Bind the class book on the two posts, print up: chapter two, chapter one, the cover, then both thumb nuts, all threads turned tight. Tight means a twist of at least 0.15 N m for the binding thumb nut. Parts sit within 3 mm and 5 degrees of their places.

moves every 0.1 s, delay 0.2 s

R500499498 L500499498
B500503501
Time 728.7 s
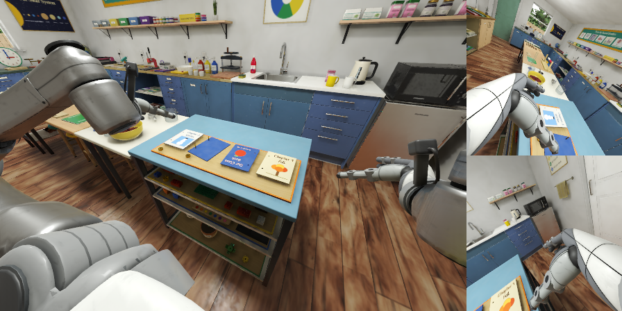C537 R579564321480553582597497525104t509490633i525612635m507613635r489613631e635523232 L436547371535546582593496463104t509510633i525388635m506387635r489387631e365550302

R500499499 B500510503
B500521507
B499532511
B499542514
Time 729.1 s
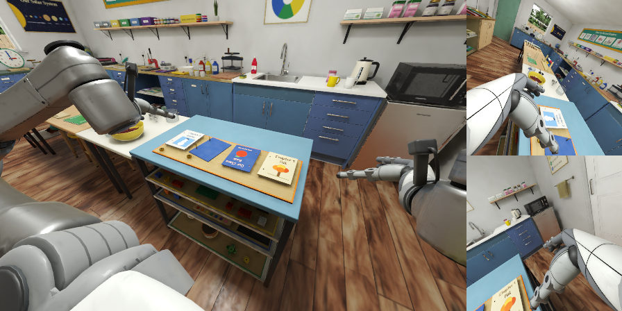C536 R578564322480553582597498525104t509490633i525612635m507613635r489613631e634523233 L436547371535546582593497463104t509510633i525388635m506387635r489387631e363550303

B499550516
B499556519
B499561521
B498565522
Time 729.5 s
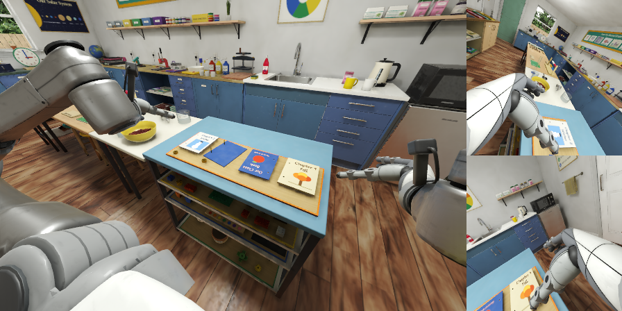C536 R578564321480553582597497525104t509490633i525612635m507613635r489613631e635523232 L436547371535546582593497463104t509510633i525388635m506387635r489387631e364550303

B498567522
L499499499 B498566522
B499563521
B499559520
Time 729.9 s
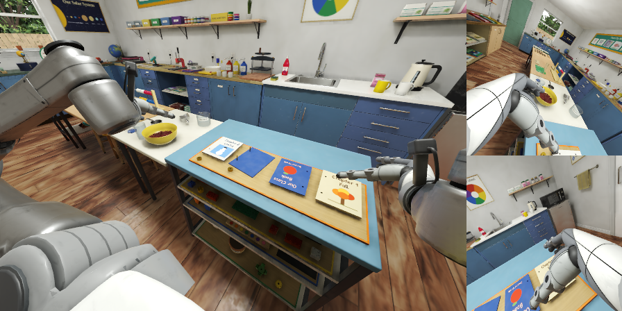C537 R578564321480554582597497525104t509490633i525612635m507613635r489613631e635523232 L436547371535546582593496463104t509510633i525388635m506387635r489387631e365550302

B499554518
B499547516
B499539513
B499529510
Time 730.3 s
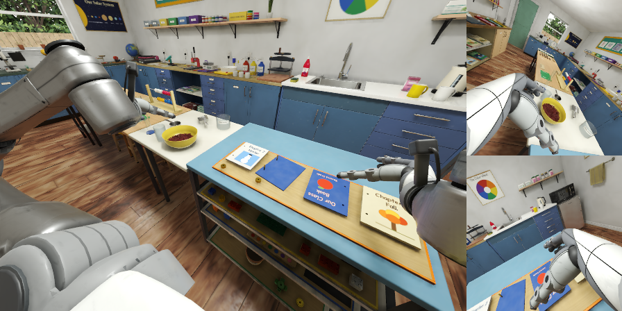C537 R579564321480554582597497525104t509490633i525612635m507613635r489613631e636523231 L437547371535546582593496462104t509510633i525388635m506387635r489387631e365550302

B500518506
hold
hold
hold
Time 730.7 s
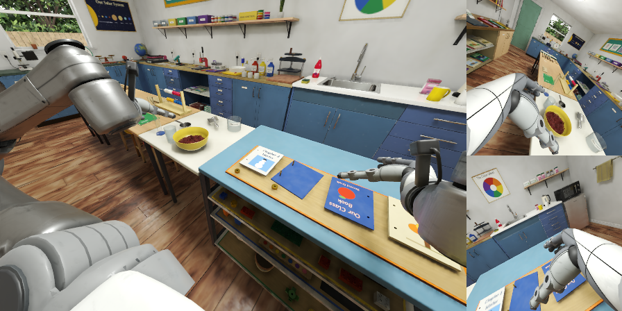C537 R579564321481554582597497525104t509490633i525612635m507613635r489613631e636523231 L437547371535546582593496462104t509510633i525388635m506387635r489387631e366550302

hold
hold
hold
hold
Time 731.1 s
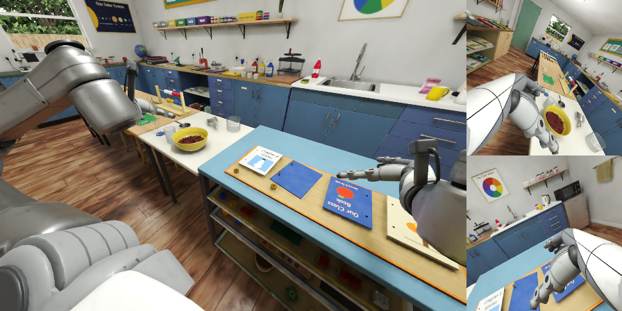C536 R578564321480554582597497525104t509490633i525612635m507613635r489613631e635523232 L436547371535546582593496463104t509510633i525388635m506387635r489387631e365550302

hold
hold
L501500499499501499500
L505504499498502498500
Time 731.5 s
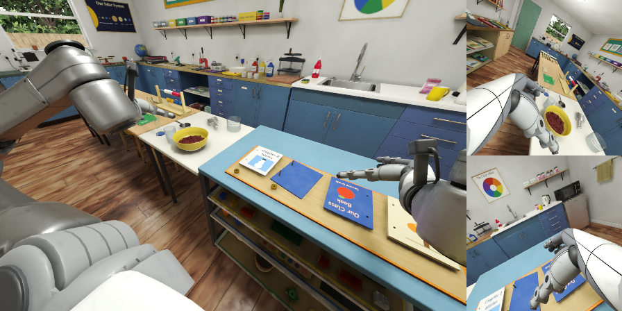C536 R579564321480554582597497525104t509490633i525612635m507613635r489613631e635523232 L436547371535546582593497462104t509510633i525388635m506387635r489387631e365550303

L511509499496505497500
L517513499493508494500
L523517498490511491500e502508504
L530520496487513489500e503512509
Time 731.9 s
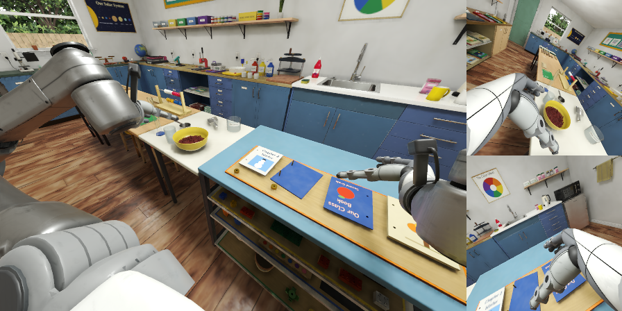C537 R579564321480554582597497525104t509490633i525612635m507613635r489613631e635523232 L441551371543549576590489457104t509510633i525388635m506387635r489387631e365551303

L537521493485515486500
L543520489483517482500
L548516484481519478500
L552510480479519473500e505520511
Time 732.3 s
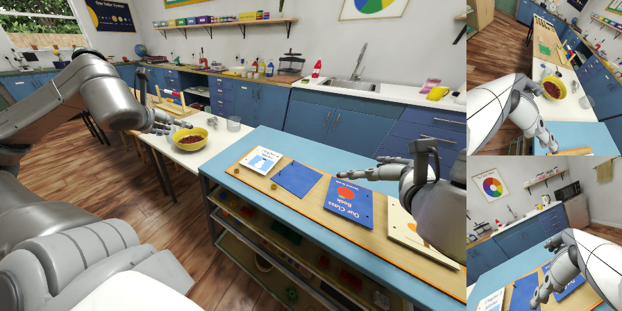C537 R579564321480554582597497525104t509490633i525612635m507613635r489613631e635523232 L457560368566552554574462445104t509510633i525388635m506387635r489387631e366555307

L554501478477518469500e508520514
L554489478475518465500e510521515
L551477481473516462500
L546464488470513459500
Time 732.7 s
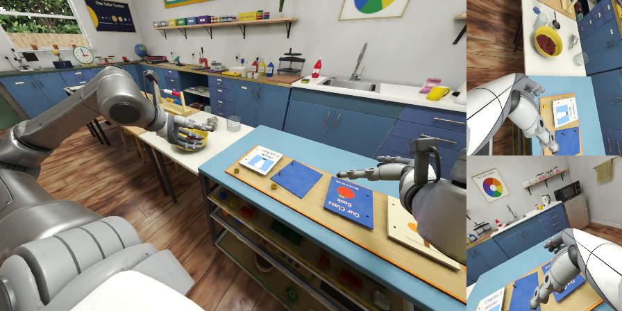C537 R579564321480554582597497525104t509490633i525612635m507613635r489613631e635523232 L481560359594528520534420450104t509510633i525388635m506387635r489387631e369562312

L539454499467509456500e513520518
L530447515465504455500e515519519
L519445535462499455500e518520521
L510451555459494457500e519520522
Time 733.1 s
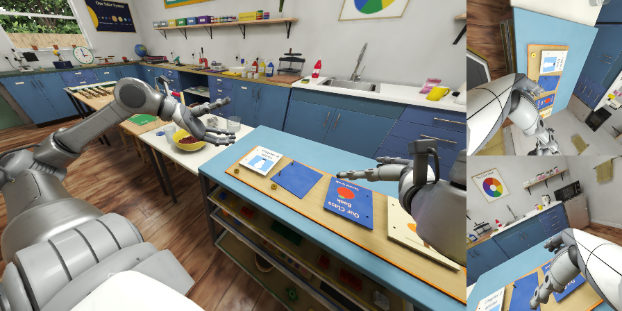C537 R578564321480554582597497525104t509490633i525612635m507613635r489613631e635523232 L498541358596473507474404493104t509510633i525388635m506387635r489387631e375569320

L502463572456490460500e521519523
L496472579453488462500e521516522
L492476576449489463500e523516522
L492484568447491465500e523513521
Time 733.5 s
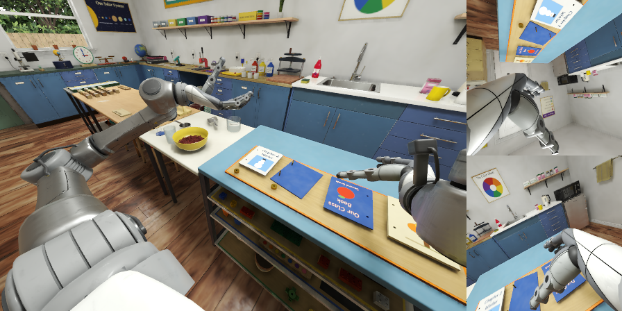C537 R578564321480554582597497525104t509490633i525612635m507613635r489613631e635523232 L499522388566441547425446537104t509510633i525388635m506387635r489387631e383575329

L495498563445493468500
L502516558443495472500
L510532552443496476500e525506521
L518544541444497481500e527506521
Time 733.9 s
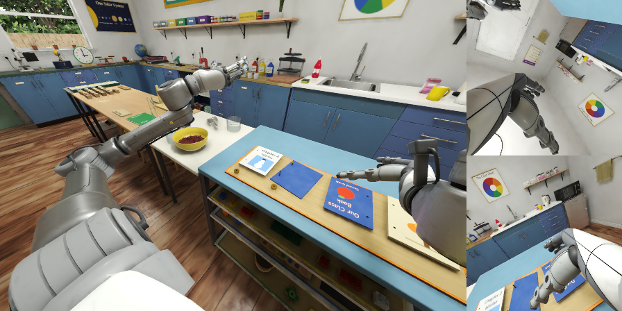C537 R578564321480554582597497525104t509490633i525612635m507613635r489613631e635523232 L496523417538474589412520543104t509510633i525388635m506387635r489387631e392578338

L526553527445499486500e526502520
L531556513446500490500e525498519
L532552503447500491500e526496519
L528539497446498489500
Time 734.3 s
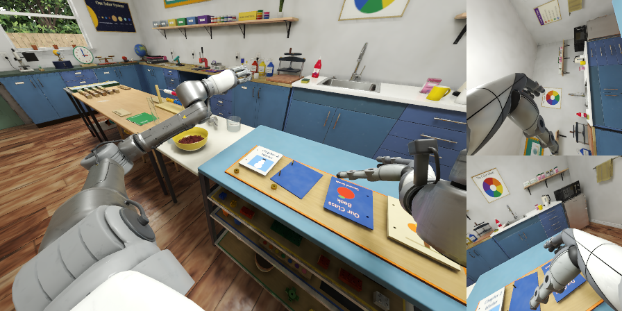C537 R578564321480554582597497525104t509490633i525612635m507613635r489613631e635522232 L506547431537539584420560506104t509510633i525388635m506387635r489387631e402579346

L520527495445495487500
L513525491447493490500
L508527487452492495500
L504526483457493498500
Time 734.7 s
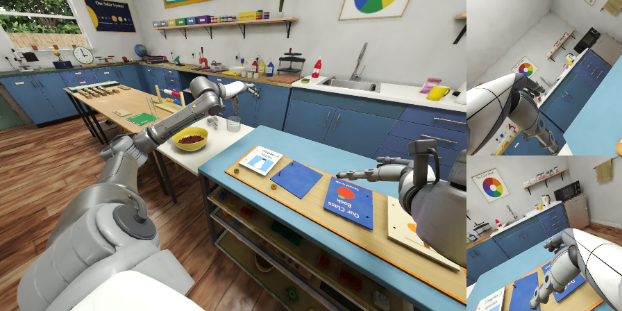C537 R578564321480554582597497525104t509490633i525612635m507613635r489613631e635523232 L515564428543582536432556453104t509510633i525388635m506387635r489387631e411576352

L503521481463493500500
L502516480468494502500
L501511482474496503500
L500507484480497502500
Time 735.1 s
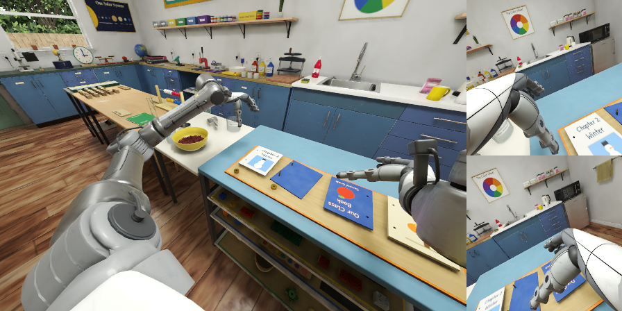C537 R578564321480554582597497525104t509490633i525612635m507613635r489613631e635523232 L517574419543590491439521424104t509510633i525388635m506387635r489387631e416572355

L500504487486498502500
L500501491491499502500
L500499495496499501500
hold
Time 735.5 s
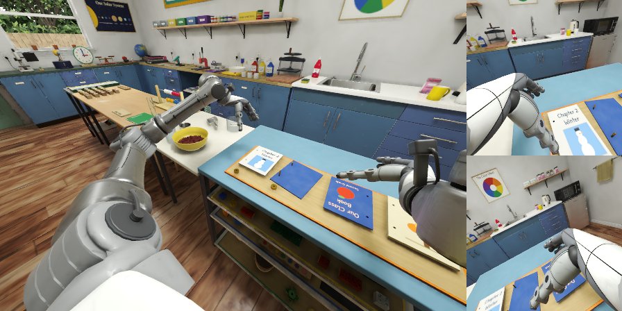C537 R578564321480554582597497525104t509490633i525612635m507613635r489613631e635523232 L517577413541587472441501419104t509510633i525388635m506387635r489387631e417571356

L500499499500500500500
hold
hold
L500499498
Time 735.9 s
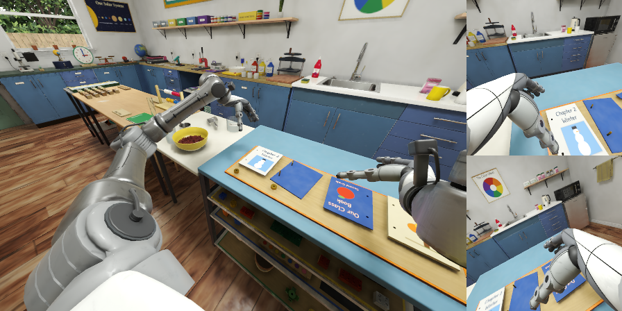C537 R578564321480554582597497525104t509490633i525612635m507613635r489613631e635523232 L517577413541586471442500419104t509510633i525388635m506387635r489387631e418571356

hold
Rt502511503i501508497m500504500r500501500
Rt507543505i502522489m500518497r499509497
Rt513578493i503534478m499533490r497524490
Rt518592472i503532475m498541480r495529486
Rt515570466i502519483r494526484
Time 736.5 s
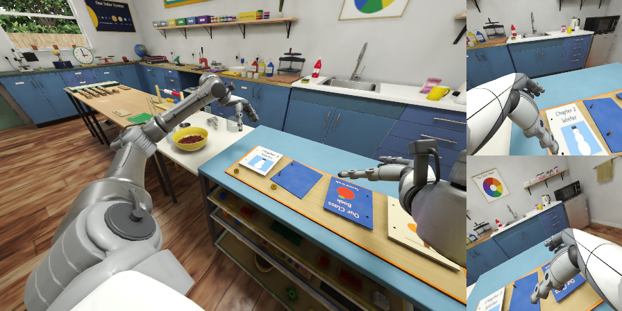C537 R578564321480554582597497525093t513517638i526627628m507626634r488619630e635523232 L517577413541587471442500419104t509510633i525388635m506387635r489387631e417571356

Rt508536475i501509491r496518485
Ri500505495m500508493r498507493
Rt500501498i497496504m500497503r499500500
Rt498490499i490462524m499459521r500477515
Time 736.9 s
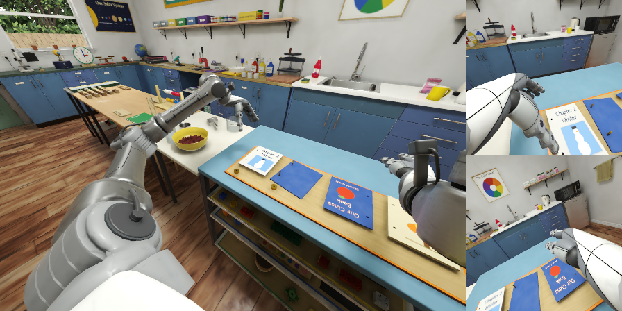C537 R578564321480554582597497525039t529600606i528650611m505661615r482652610e635523232 L517577413541587471442500419104t509510633i525388635m506387635r489387631e417571356

Rt496472495i490425529m500405509r504423515
Rt494452484i495415515m502400467r507399477
Rt495458483i499445502m503435450r507425448
Ri502468496m502479465r503472451
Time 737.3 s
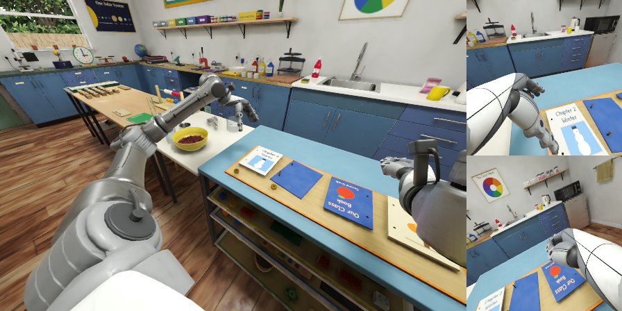C537 R578564321480554582597497525000t526581605i517599638m504587631r484594629e635523232 L517577413541587471442500419104t509510633i525388635m506387635r489387631e417571356

Rm500497489
Rt500497498i501494498m500499497r500500492
Rm500500495r500500497
Li499500500m500507500r500502500
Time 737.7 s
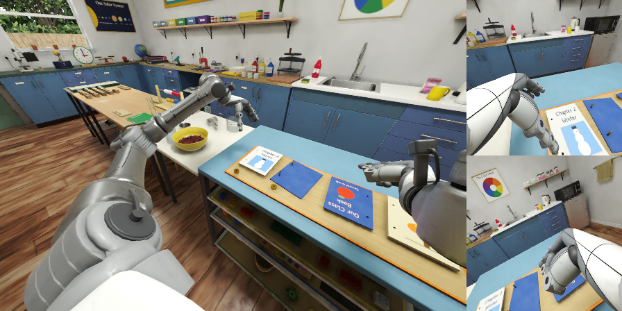C537 R578564321480554582597497525000t523549587i518554635m506547585r489543573e635523232 L517577413541587471442500419104t509510633i525388635m506387635r489387631e417571356

Ri500499500 Li496500500m499528494r499521500
Ri500498500m500500499 Li493500500m499553474r499555485
Ri500499500 Li493500500m500554451r500562458
Lm501531459r501542445
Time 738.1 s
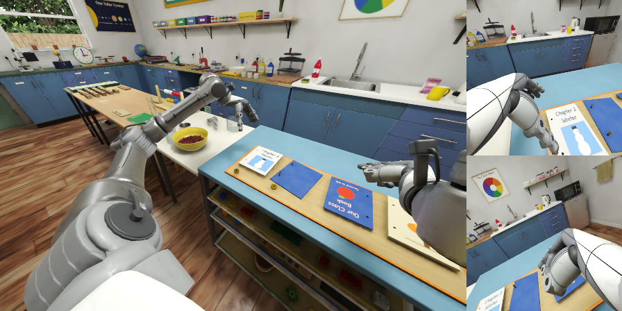C537 R578564321480554582597497525000t523548587i519552635m506547581r489543571e635523232 L517577413541587471442500419096t509510633i522388635m506409632r488402632e417571356

Ri500501500 Lm501510478r502514459
Lm501502492
Lm500501494r501500494
hold
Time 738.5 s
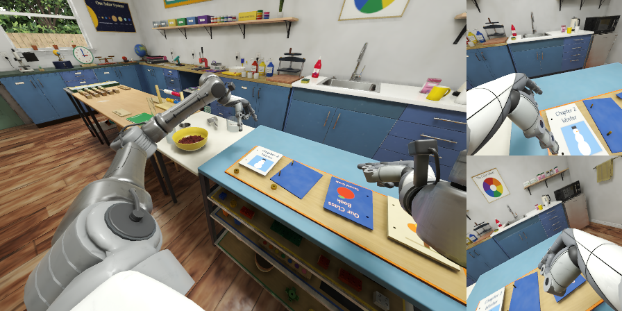C537 R578564321480554582597497525000t523548587i519550634m506547581r489543571e635523232 L517577413541587471442500419074t509510633i516388634m506452586r489457575e417571356

Ri499502501
Rr500498500
Rr500494499
hold
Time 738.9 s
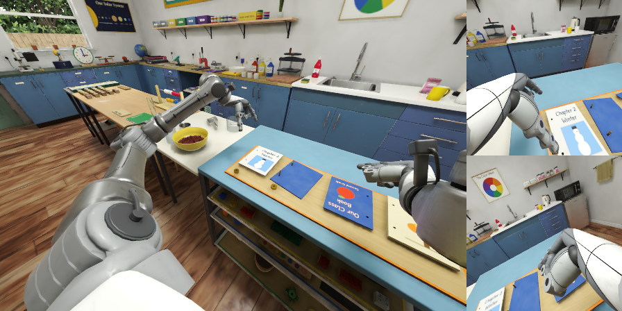C537 R578564321480554582597497525000t522547587i519550634m506547581r489543571e635523232 L517577413541587471442500419073t509510633i516388634m506453580r490457571e417571356

Rr500495501
hold
hold
hold
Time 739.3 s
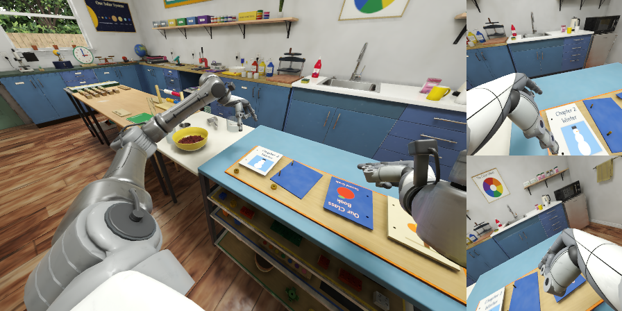C537 R578564321480554582597497525000t522548587i519551634m506547581r489536572e635523232 L517577413541587471442500419073t509510633i516388634m506453580r490457571e417571356

hold
hold
hold
hold
hold
R500499498
R500498497
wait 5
R499501502 L500499499t501497501i500506502
R497503506499499500500 L500501499t501493501i500510502
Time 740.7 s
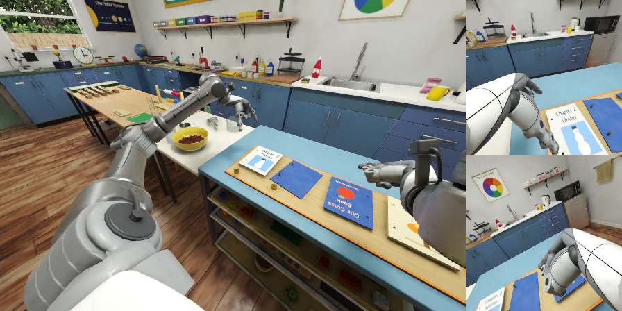C537 R578564321480554582597497525000t522548587i519551634m506547581r489536572e635522231 L517577413541587471442500419073t509510633i516388634m506453580r490457571e417571356

R494505513497498500500 L500503499t502490501i500512501
R491507519495497500500 L500504498t502490500i500511500
R489510526494497500500 L500506498t502491499i500509499
R487513531493496500500 L500508498t502491500i500509500
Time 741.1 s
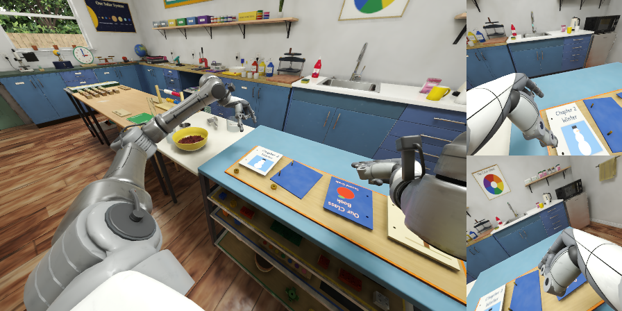C537 R576566325479556580596498527000t522548587i519551634m506547581r489536572e634523234 L517578413541587471442500419058t510501634i517400636m506453580r490457571e417571356

R486514533492496501500 L500510498t502491500i500510500
R485514534492496501500 L500511498t502490500i500510500
R485514535492495500500 L500513498t502490500i500510500
R486514535493495500500 L500515498t502490500i500510500
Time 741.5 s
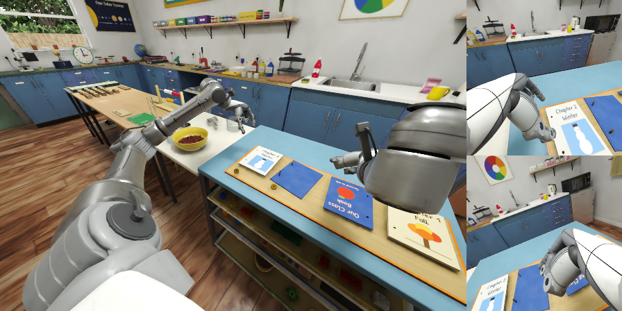C537 R570573340474566571594503533000t522548587i519551634m506547581r489536572e627527248 L517583413541587471442500419038t512488634i517414636m506453580r490457571e416574355

R486514535493496501500 L500516498t501492500i499505500
R485515535492496501500 L500516498t501493500i499505500
R485514535492495500500 L500515498t499499500i500506499e500506499
R485514535493495500500 L500516498t501486497i503520495m500500497r500499498e499506498
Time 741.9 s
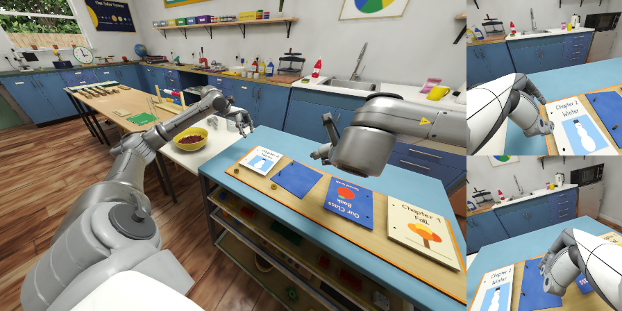C537 R563580355469573561592507538000t522548587i519551634m506547581r489536572e620530260 L517590412541587471442500419023t514477634i516423636m506453580r490457571e415577354

R486514534493496500500 L500514498t500499500i500501500m500499500r500499500
R486515535493496500500 L501514498t499500500i499497501m500500501
R485515535492495501500 L500514498t499504501i498490502m500500502
R486516533492495501500 L500512499
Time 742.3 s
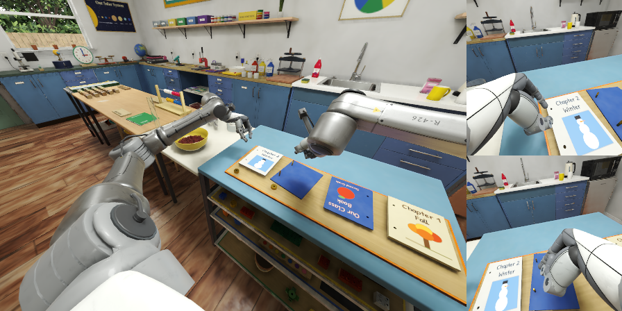C537 R557587370466580549589512543000t522548587i519551634m506547581r489536572e610535271 L517597412541587471441500419015t515473633i517429635m507453580r490456571e415580353

R488520528493496500500 L500510499
R492524521494496500500 L500508498i500499500
R495525513495497500500 L500506498
R498523506495497500500 L500505498
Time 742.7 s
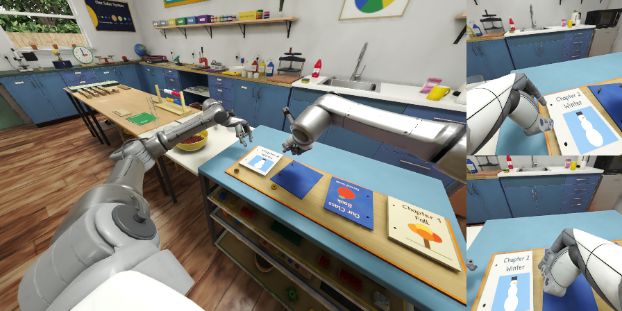C537 R552596382462585537586518547000t522548587i519551634m506547581r489536572e598541280 L517602412541587471442500419018t515474634i516425635m507453580r490456571e414582352

R499517502497498501500 L500503499
R500511500499499501500 L500501499
hold
hold
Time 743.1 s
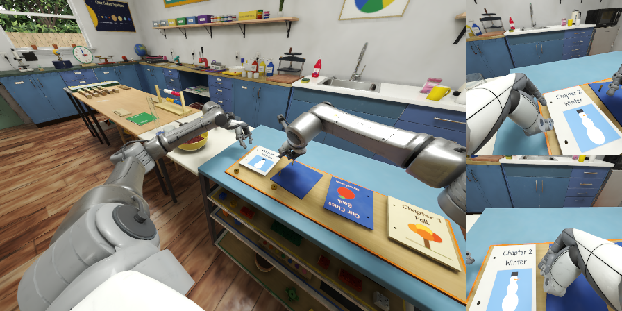C537 R551603384460586531585521549000t522548587i519551634m506547581r489536572e595546282 L517604412541587471442500419018t515474634i516425635m507453580r490456571e414583351

hold
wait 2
L500497498
L500497497
hold
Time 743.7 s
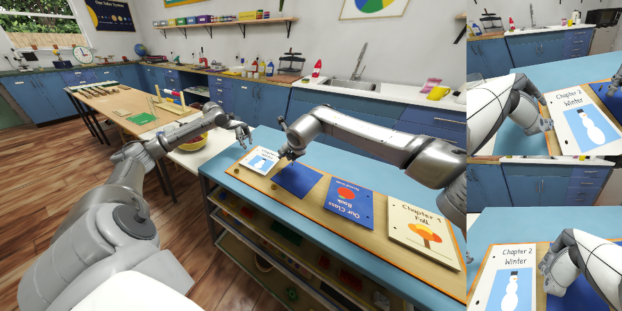C537 R551604384460586531585521549000t522548587i519551634m506547581r489536572e595547282 L517604412541587471442500419018t515474634i516425635m507453580r490456571e414583351

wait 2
Lr500506499
hold
Lr500506500
Lr500504502
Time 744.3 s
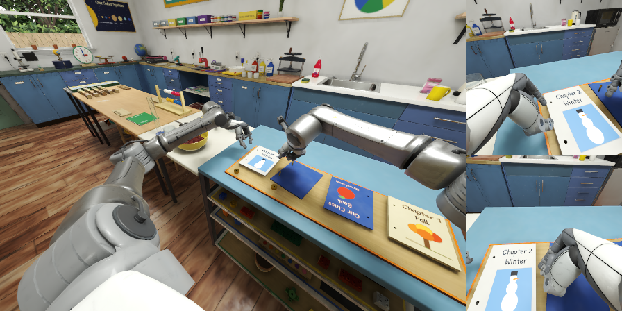C537 R551604384460586531585521549000t522548587i519551634m506547581r489536572e595547282 L517604412541587471442500419018t515474634i516425635m507453580r490460571e414583351

hold
hold
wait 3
R500503499 L500503499
R499509499 L500508499500501500500
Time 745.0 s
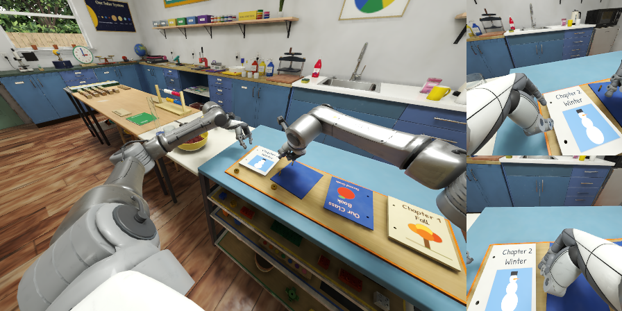C537 R551604384460586531585521549000t522548587i519551634m506547581r489536572e595547282 L517604412541587471442500419018t515474634i516425635m507453580r490465573e414583351

R498517498499500499500 L500516499
R498522498 L499522498
R499522498500501500500 L499522498
R500518499 L501517498
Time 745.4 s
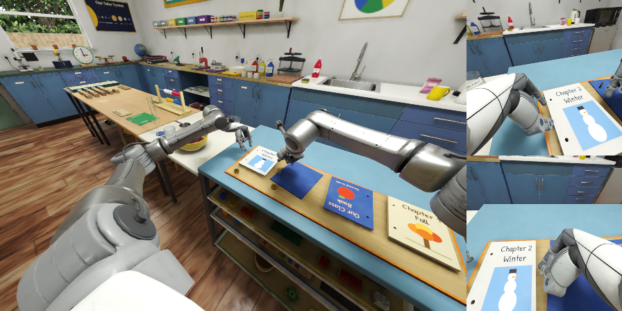C537 R550611384461587530585521549000t522548587i519551634m506547581r489536572e594550283 L516610412540587470441500419018t515474634i516425635m507453580r490465573e414586350

R500512498 L501512498
R500508498 L500509499
R500504498 L500504499
hold
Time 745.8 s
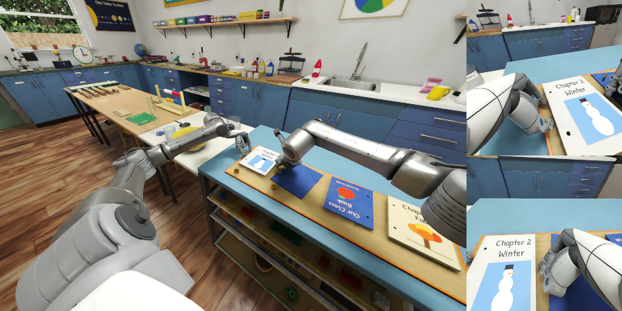C537 R550617384461587531585521548000t522548587i519551634m506547581r489536572e594553283 L517617412540586470441500419018t515474634i516425635m507453580r490465573e414589349

hold
hold
R500500499 L500500499
L500501499
R500500499
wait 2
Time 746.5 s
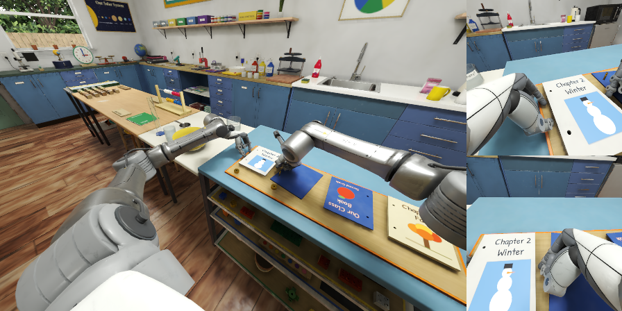C537 R550618385461587531585521548000t522548587i519551634m506547581r489536572e594554283 L517617412540586470441500419018t515473634i516425635m507453580r490465573e414589349

R499499500 L502500498
R497498501 L504499497
R496498502 L505499496
R497498502 L504499495
L503499496
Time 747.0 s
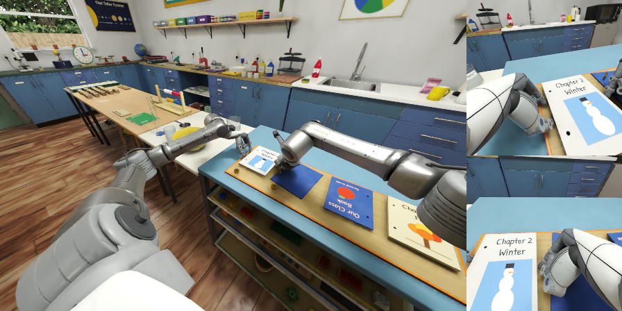C537 R549618385461587531585521548000t522548587i519551634m506547581r489536572e592554284 L518617411540587470441500419018t515473634i516425635m507453580r490465573e415590349

R498498500 L503499496
hold
hold
hold
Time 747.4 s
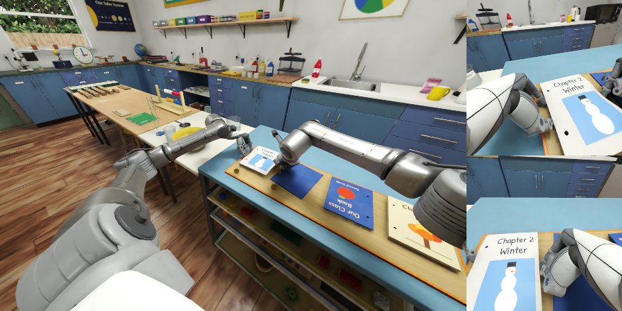C537 R549617386461587531585521548000t522548587i518552635m506547581r489536572e591554284 L518617410540587470441500419018t515473634i516425635m507453580r490465573e415590349

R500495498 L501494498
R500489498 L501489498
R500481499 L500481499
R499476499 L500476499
